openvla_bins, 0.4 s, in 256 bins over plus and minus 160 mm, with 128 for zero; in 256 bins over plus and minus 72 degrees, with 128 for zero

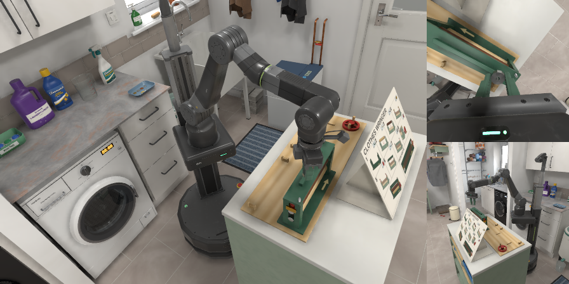R 296 95 882, 15 74 66, -2 67 -74, 29. Base. Camera 937, -15 -74 -66

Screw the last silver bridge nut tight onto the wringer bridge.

104 160 104 125 113 115 0 128 128 128
